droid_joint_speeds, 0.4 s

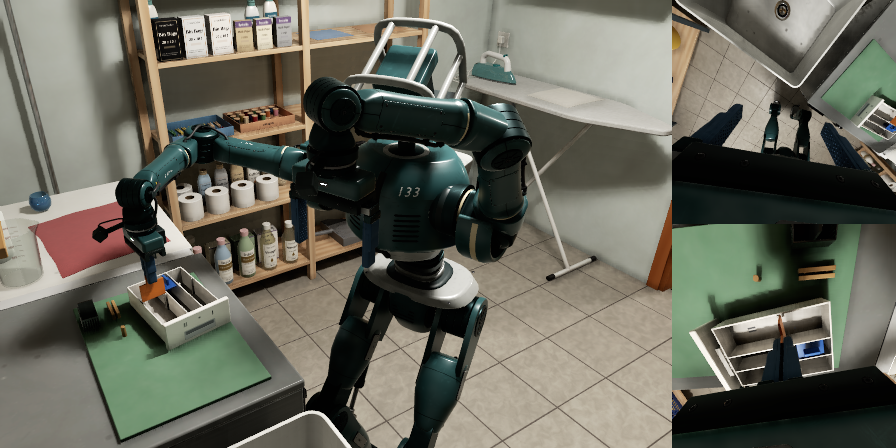R joints 115 71 -114 97 -82 89 38, 442 -412 114, 0 0 -100, -24 -97 0, 2. L joints 144 11 -132 54 -34 105 -150, 494 139 406, 0 0 -100, 0 -100 0, 110. Torso joints 355. Base. Camera 1072 559 824, -72 -51 -47, -58 81 -1

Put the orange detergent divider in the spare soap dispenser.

[-0.02, 0.02, 0.00, 0.01, -0.01, -0.04, -0.01, 1.00, 0.00, 0.00, 0.00, 0.00, 0.00, 0.00, 0.00, 0.00, 0.000, 0.000, 0.000, 0.000]
